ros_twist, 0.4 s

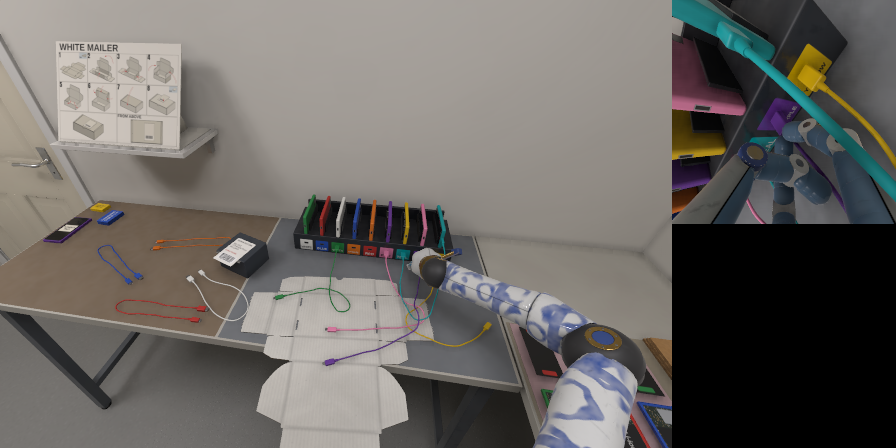R 780 13 47, 82 1 -58, -58 0 -82, 13, tips 0 28 99, 7 3 143, -7 4 144. Base. Camera 25 166 721, 79 13 -59, 17 -99 0

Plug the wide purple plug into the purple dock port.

twist: {linear: {x: 0.000, y: 0.000, z: 0.000}, angular: {x: 0.00, y: 0.00, z: 0.00}}
gripper: {position: 0.025}
thumb: {thumb_x: 0.000, thumb_y: 0.000, thumb_z: 0.002}
index: {index_x: 0.029, index_y: 0.022, index_z: 0.004}
middle: {middle_x: -0.027, middle_y: 0.017, middle_z: -0.002}
cmd_vel: {linear: {x: -0.001, y: 0.000}, angular: {z: 0.000}}
